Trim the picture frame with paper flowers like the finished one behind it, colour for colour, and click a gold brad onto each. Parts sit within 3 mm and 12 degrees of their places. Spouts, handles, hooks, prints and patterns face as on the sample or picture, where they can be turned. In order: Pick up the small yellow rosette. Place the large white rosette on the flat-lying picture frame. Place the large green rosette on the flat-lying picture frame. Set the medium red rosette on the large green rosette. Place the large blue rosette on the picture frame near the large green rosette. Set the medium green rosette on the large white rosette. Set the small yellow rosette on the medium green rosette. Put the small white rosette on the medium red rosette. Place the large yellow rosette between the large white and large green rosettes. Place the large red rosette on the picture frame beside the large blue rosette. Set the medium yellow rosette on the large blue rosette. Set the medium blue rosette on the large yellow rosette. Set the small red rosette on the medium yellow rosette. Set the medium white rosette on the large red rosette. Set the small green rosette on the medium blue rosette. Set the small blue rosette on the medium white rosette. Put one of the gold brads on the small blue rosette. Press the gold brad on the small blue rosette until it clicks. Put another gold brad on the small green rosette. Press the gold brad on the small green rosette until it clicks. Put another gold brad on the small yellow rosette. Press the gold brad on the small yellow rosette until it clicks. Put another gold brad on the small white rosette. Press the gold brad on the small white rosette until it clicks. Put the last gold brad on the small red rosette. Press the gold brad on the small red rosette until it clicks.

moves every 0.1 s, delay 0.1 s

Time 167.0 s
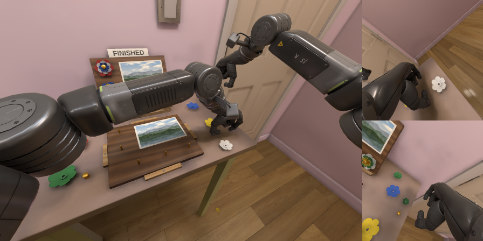C539 R547552376500600500459500591019t517523606i517571608m506543574r490540566l479539560e598530293 L543575330504600502406504466019t516477606i517429608m506456574r490460566l478461560e451536283 E488522

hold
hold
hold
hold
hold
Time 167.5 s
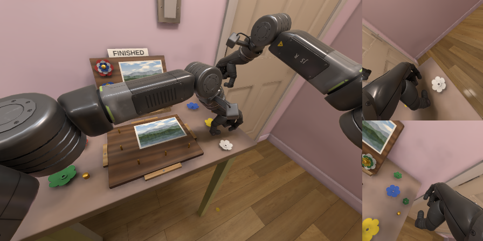C539 R547552376500600500459500591019t517523606i517571608m506543574r490540566l479539560e598530293 L543575330504600502406504466019t516477606i517429608m506456574r490460566l478461560e451536283 E488522

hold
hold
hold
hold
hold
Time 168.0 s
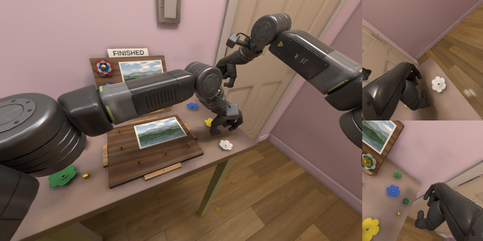C539 R547552376500600500459500591019t517523606i517571608m506543574r490540566l479539560e598530293 L543575330504600502406504466019t516477606i517429608m506456574r490460566l478461560e451536283 E488522

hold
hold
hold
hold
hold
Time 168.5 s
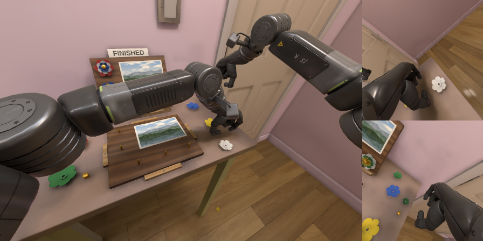C539 R547552376500600500459500591019t517523606i517571608m506543574r490540566l479539560e598530293 L543575330504600502406504466019t516477606i517429608m506456574r490460566l478461560e451536283 E488522

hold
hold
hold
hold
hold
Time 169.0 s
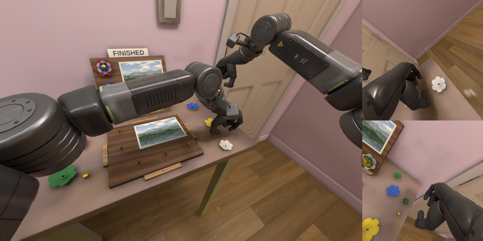C539 R547552376500600500459500591019t517523606i517571608m506543574r490540566l479539560e598530293 L543575330504600502406504466019t516477606i517429608m506456574r490460566l478461560e451536283 E488522

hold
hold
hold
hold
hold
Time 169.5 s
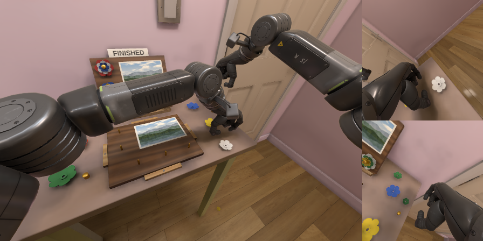C539 R547552376500600500459500591019t517523606i517571608m506543574r490540566l479539560e598530293 L543575330504600502406504466019t516477606i517429608m506456574r490460566l478461560e451536283 E488522

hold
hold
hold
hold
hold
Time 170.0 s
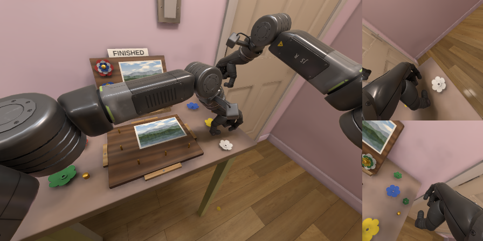C539 R547552376500600500459500591019t517523606i517571608m506543574r490540566l479539560e598530293 L543575330504600502406504466019t516477606i517429608m506456574r490460566l478461560e451536283 E488522

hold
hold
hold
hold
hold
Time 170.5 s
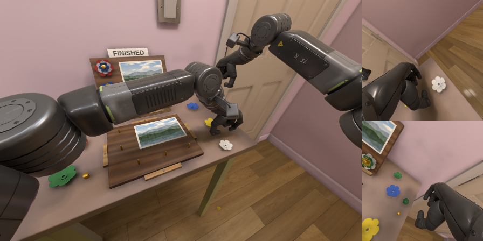C539 R547552376500600500459500591019t517523606i517571608m506543574r490540566l479539560e598530293 L543575330504600502406504466019t516477606i517429608m506456574r490460566l478461560e451536283 E488522

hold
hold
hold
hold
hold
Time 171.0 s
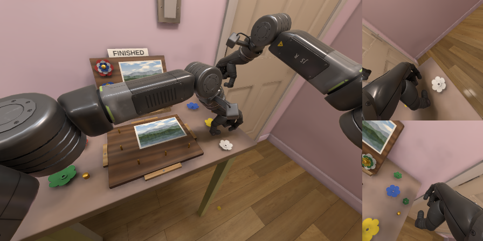C539 R547552376500600500459500591019t517523606i517571608m506543574r490540566l479539560e598530293 L543575330504600502406504466019t516477606i517429608m506456574r490460566l478461560e451536283 E488522

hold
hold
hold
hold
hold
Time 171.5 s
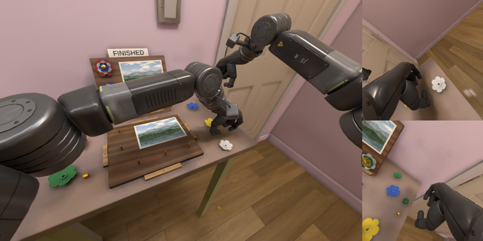C539 R547552376500600500459500591019t517523606i517571608m506543574r490540566l479539560e598530293 L543575330504600502406504466019t516477606i517429608m506456574r490460566l478461560e451536283 E488522

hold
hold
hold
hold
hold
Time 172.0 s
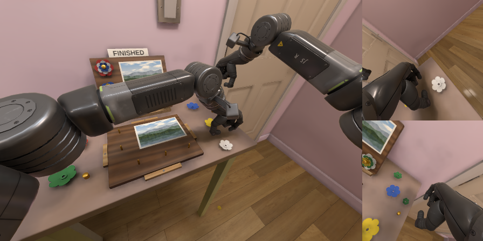C539 R547552376500600500459500591019t517523606i517571608m506543574r490540566l479539560e598530293 L543575330504600502406504466019t516477606i517429608m506456574r490460566l478461560e451536283 E488522

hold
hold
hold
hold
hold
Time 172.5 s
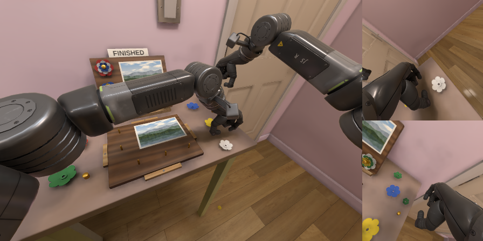C539 R547552376500600500459500591019t517523606i517571608m506543574r490540566l479539560e598530293 L543575330504600502406504466019t516477606i517429608m506456574r490460566l478461560e451536283 E488522

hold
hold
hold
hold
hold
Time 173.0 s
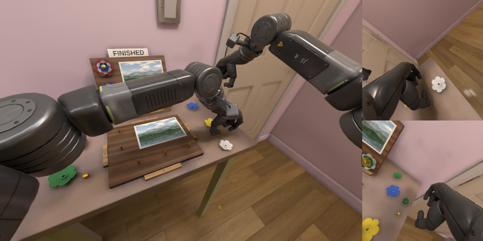C539 R547552376500600500459500591019t517523606i517571608m506543574r490540566l479539560e598530293 L543575330504600502406504466019t516477606i517429608m506456574r490460566l478461560e451536283 E488522

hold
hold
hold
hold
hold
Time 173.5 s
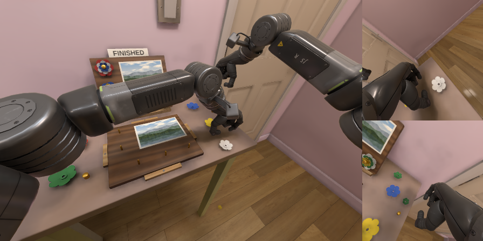C539 R547552376500600500459500591019t517523606i517571608m506543574r490540566l479539560e598530293 L543575330504600502406504466019t516477606i517429608m506456574r490460566l478461560e451536283 E488522

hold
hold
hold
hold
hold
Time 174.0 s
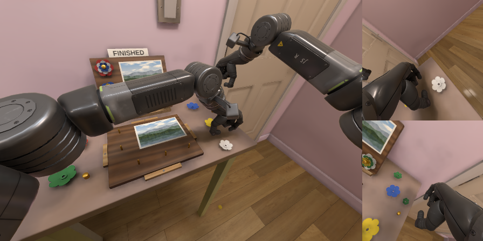C539 R547552376500600500459500591019t517523606i517571608m506543574r490540566l479539560e598530293 L543575330504600502406504466019t516477606i517429608m506456574r490460566l478461560e451536283 E488522

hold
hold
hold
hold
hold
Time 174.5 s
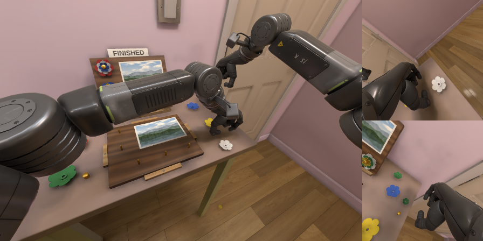C539 R547552376500600500459500591019t517523606i517571608m506543574r490540566l479539560e598530293 L543575330504600502406504466019t516477606i517429608m506456574r490460566l478461560e451536283 E488522

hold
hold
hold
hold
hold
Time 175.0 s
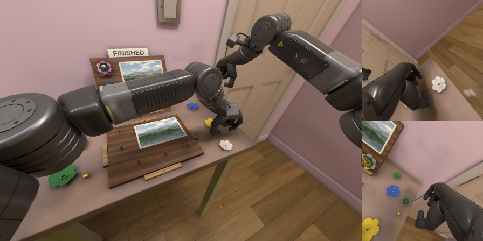C539 R547552376500600500459500591019t517523606i517571608m506543574r490540566l479539560e598530293 L543575330504600502406504466019t516477606i517429608m506456574r490460566l478461560e451536283 E488522

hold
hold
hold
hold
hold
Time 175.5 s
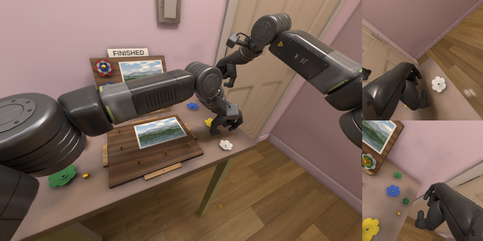C539 R547552376500600500459500591019t517523606i517571608m506543574r490540566l479539560e598530293 L543575330504600502406504466019t516477606i517429608m506456574r490460566l478461560e451536283 E488522

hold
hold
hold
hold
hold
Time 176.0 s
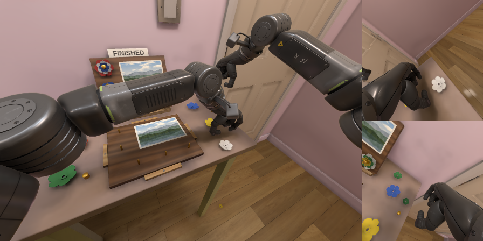C539 R547552376500600500459500591019t517523606i517571608m506543574r490540566l479539560e598530293 L543575330504600502406504466019t516477606i517429608m506456574r490460566l478461560e451536283 E488522

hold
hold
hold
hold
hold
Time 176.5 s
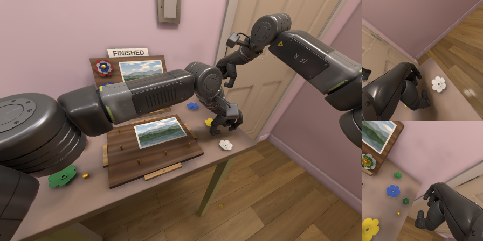C539 R547552376500600500459500591019t517523606i517571608m506543574r490540566l479539560e598530293 L543575330504600502406504466019t516477606i517429608m506456574r490460566l478461560e451536283 E488522

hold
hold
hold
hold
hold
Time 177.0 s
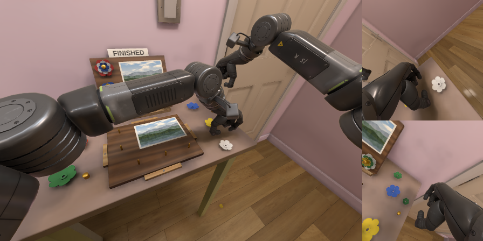C539 R547552376500600500459500591019t517523606i517571608m506543574r490540566l479539560e598530293 L543575330504600502406504466019t516477606i517429608m506456574r490460566l478461560e451536283 E488522

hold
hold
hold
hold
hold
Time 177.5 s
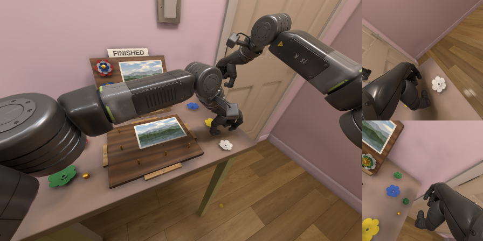C539 R547552376500600500459500591019t517523606i517571608m506543574r490540566l479539560e598530293 L543575330504600502406504466019t516477606i517429608m506456574r490460566l478461560e451536283 E488522

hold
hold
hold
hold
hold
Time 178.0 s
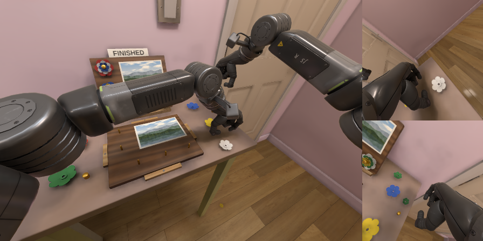C539 R547552376500600500459500591019t517523606i517571608m506543574r490540566l479539560e598530293 L543575330504600502406504466019t516477606i517429608m506456574r490460566l478461560e451536283 E488522

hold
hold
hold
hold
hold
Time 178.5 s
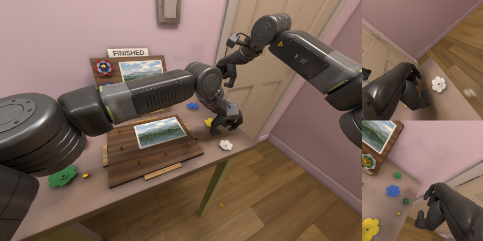C539 R547552376500600500459500591019t517523606i517571608m506543574r490540566l479539560e598530293 L543575330504600502406504466019t516477606i517429608m506456574r490460566l478461560e451536283 E488522

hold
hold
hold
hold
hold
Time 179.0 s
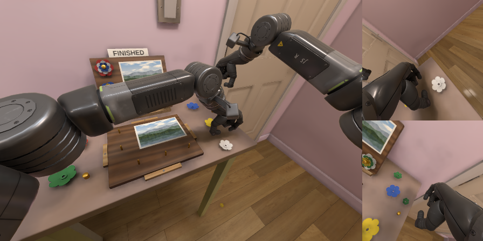C539 R547552376500600500459500591019t517523606i517571608m506543574r490540566l479539560e598530293 L543575330504600502406504466019t516477606i517429608m506456574r490460566l478461560e451536283 E488522

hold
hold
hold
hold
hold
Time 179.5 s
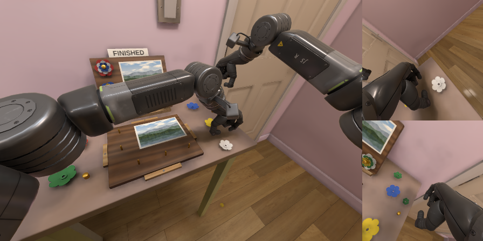C539 R547552376500600500459500591019t517523606i517571608m506543574r490540566l479539560e598530293 L543575330504600502406504466019t516477606i517429608m506456574r490460566l478461560e451536283 E488522

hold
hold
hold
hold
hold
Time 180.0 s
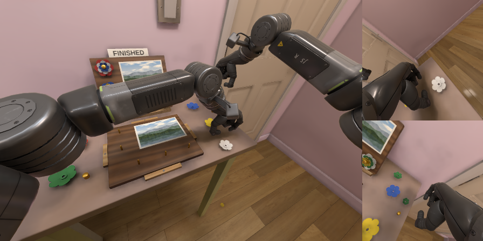C539 R547552376500600500459500591019t517523606i517571608m506543574r490540566l479539560e598530293 L543575330504600502406504466019t516477606i517429608m506456574r490460566l478461560e451536283 E488522

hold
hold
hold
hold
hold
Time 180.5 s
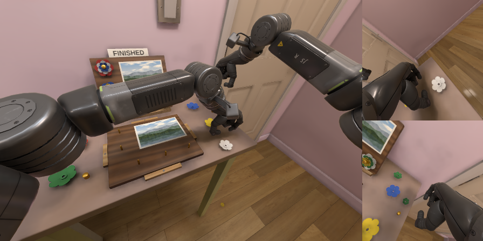C539 R547552376500600500459500591019t517523606i517571608m506543574r490540566l479539560e598530293 L543575330504600502406504466019t516477606i517429608m506456574r490460566l478461560e451536283 E488522

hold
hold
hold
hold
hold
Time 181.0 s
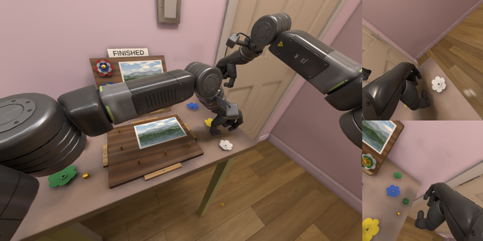C539 R547552376500600500459500591019t517523606i517571608m506543574r490540566l479539560e598530293 L543575330504600502406504466019t516477606i517429608m506456574r490460566l478461560e451536283 E488522

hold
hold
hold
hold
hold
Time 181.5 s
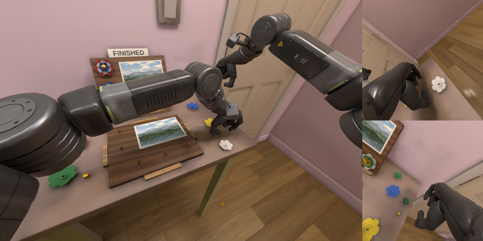C539 R547552376500600500459500591019t517523606i517571608m506543574r490540566l479539560e598530293 L543575330504600502406504466019t516477606i517429608m506456574r490460566l478461560e451536283 E488522

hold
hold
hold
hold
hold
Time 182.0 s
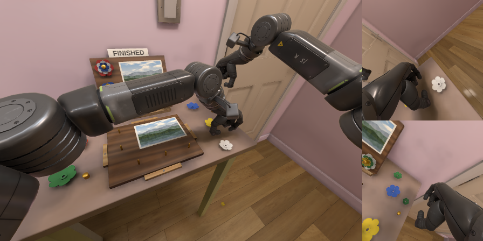C539 R547552376500600500459500591019t517523606i517571608m506543574r490540566l479539560e598530293 L543575330504600502406504466019t516477606i517429608m506456574r490460566l478461560e451536283 E488522

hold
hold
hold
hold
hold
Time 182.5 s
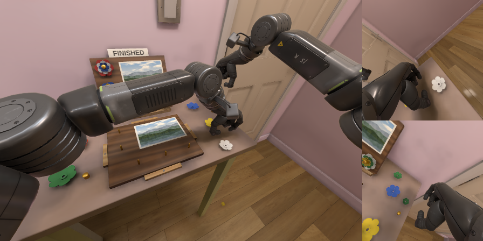C539 R547552376500600500459500591019t517523606i517571608m506543574r490540566l479539560e598530293 L543575330504600502406504466019t516477606i517429608m506456574r490460566l478461560e451536283 E488522

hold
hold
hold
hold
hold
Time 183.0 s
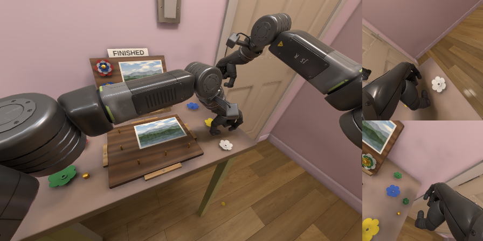C539 R547552376500600500459500591019t517523606i517571608m506543574r490540566l479539560e598530293 L543575330504600502406504466019t516477606i517429608m506456574r490460566l478461560e451536283 E488522

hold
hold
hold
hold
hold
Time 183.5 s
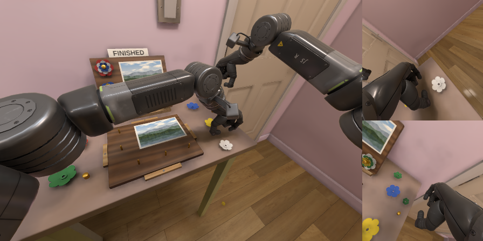C539 R547552376500600500459500591019t517523606i517571608m506543574r490540566l479539560e598530293 L543575330504600502406504466019t516477606i517429608m506456574r490460566l478461560e451536283 E488522

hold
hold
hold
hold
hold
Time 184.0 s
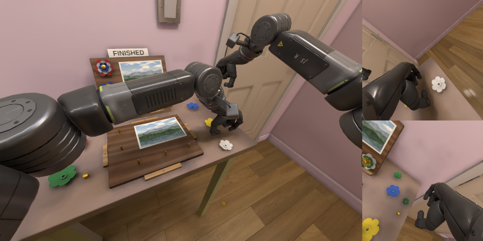C539 R547552376500600500459500591019t517523606i517571608m506543574r490540566l479539560e598530293 L543575330504600502406504466019t516477606i517429608m506456574r490460566l478461560e451536283 E488522

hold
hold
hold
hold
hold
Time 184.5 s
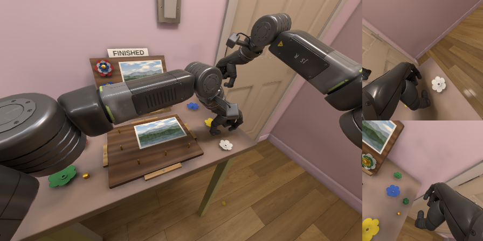C539 R547552376500600500459500591019t517523606i517571608m506543574r490540566l479539560e598530293 L543575330504600502406504466019t516477606i517429608m506456574r490460566l478461560e451536283 E488522

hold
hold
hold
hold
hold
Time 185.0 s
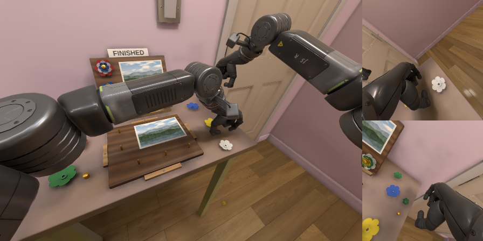C539 R547552376500600500459500591019t517523606i517571608m506543574r490540566l479539560e598530293 L543575330504600502406504466019t516477606i517429608m506456574r490460566l478461560e451536283 E488522

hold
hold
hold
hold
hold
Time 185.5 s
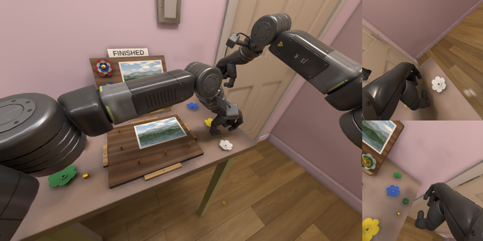C539 R547552376500600500459500591019t517523606i517571608m506543574r490540566l479539560e598530293 L543575330504600502406504466019t516477606i517429608m506456574r490460566l478461560e451536283 E488522

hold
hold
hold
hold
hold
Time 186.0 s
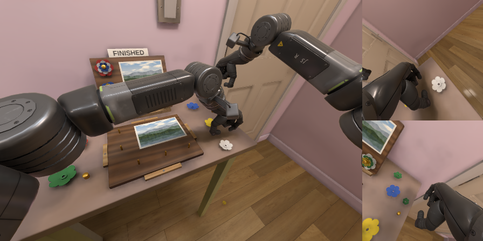C539 R547552376500600500459500591019t517523606i517571608m506543574r490540566l479539560e598530293 L543575330504600502406504466019t516477606i517429608m506456574r490460566l478461560e451536283 E488522

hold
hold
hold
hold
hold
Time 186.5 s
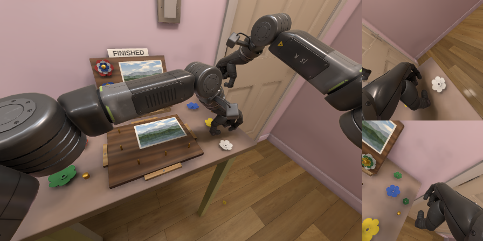C539 R547552376500600500459500591019t517523606i517571608m506543574r490540566l479539560e598530293 L543575330504600502406504466019t516477606i517429608m506456574r490460566l478461560e451536283 E488522

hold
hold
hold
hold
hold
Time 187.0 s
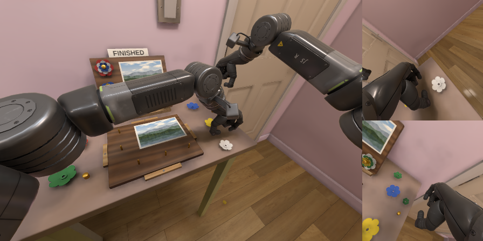C539 R547552376500600500459500591019t517523606i517571608m506543574r490540566l479539560e598530293 L543575330504600502406504466019t516477606i517429608m506456574r490460566l478461560e451536283 E488522

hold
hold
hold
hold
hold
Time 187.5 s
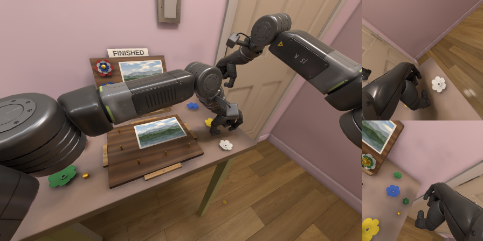C539 R547552376500600500459500591019t517523606i517571608m506543574r490540566l479539560e598530293 L543575330504600502406504466019t516477606i517429608m506456574r490460566l478461560e451536283 E488522

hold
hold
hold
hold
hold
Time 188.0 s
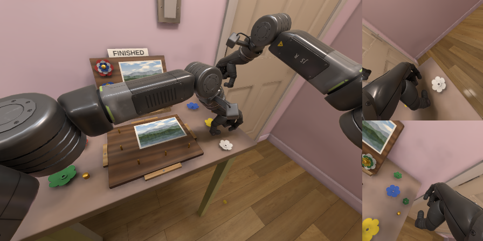C539 R547552376500600500459500591019t517523606i517571608m506543574r490540566l479539560e598530293 L543575330504600502406504466019t516477606i517429608m506456574r490460566l478461560e451536283 E488522

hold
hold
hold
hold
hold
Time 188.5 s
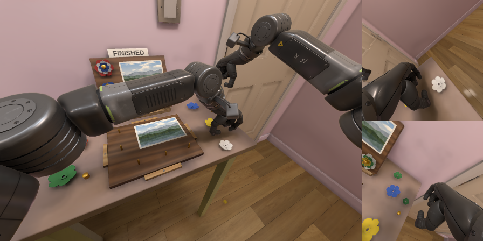C539 R547552376500600500459500591019t517523606i517571608m506543574r490540566l479539560e598530293 L543575330504600502406504466019t516477606i517429608m506456574r490460566l478461560e451536283 E488522

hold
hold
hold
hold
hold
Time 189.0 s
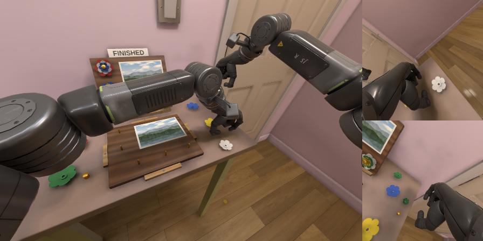C539 R547552376500600500459500591019t517523606i517571608m506543574r490540566l479539560e598530293 L543575330504600502406504466019t516477606i517429608m506456574r490460566l478461560e451536283 E488522

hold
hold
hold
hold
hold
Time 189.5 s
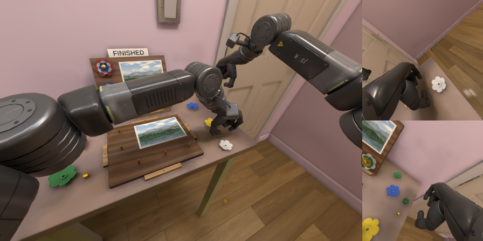C539 R547552376500600500459500591019t517523606i517571608m506543574r490540566l479539560e598530293 L543575330504600502406504466019t516477606i517429608m506456574r490460566l478461560e451536283 E488522

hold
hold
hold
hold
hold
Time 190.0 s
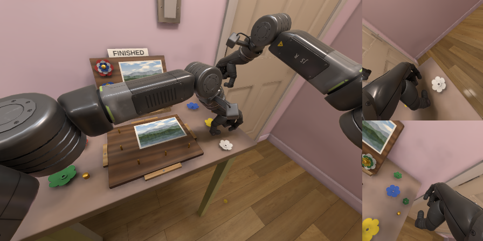C539 R547552376500600500459500591019t517523606i517571608m506543574r490540566l479539560e598530293 L543575330504600502406504466019t516477606i517429608m506456574r490460566l478461560e451536283 E488522

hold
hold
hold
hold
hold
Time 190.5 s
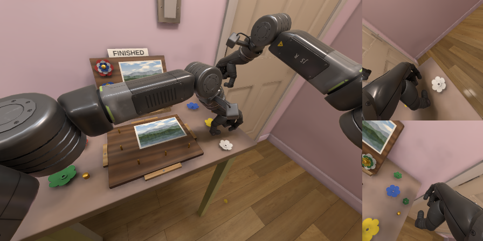C539 R547552376500600500459500591019t517523606i517571608m506543574r490540566l479539560e598530293 L543575330504600502406504466019t516477606i517429608m506456574r490460566l478461560e451536283 E488522

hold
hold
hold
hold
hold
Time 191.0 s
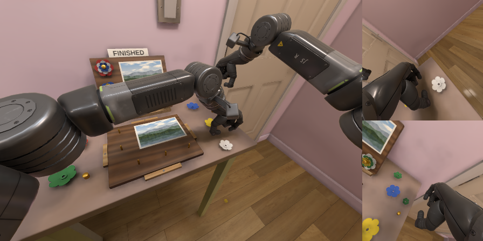C539 R547552376500600500459500591019t517523606i517571608m506543574r490540566l479539560e598530293 L543575330504600502406504466019t516477606i517429608m506456574r490460566l478461560e451536283 E488522

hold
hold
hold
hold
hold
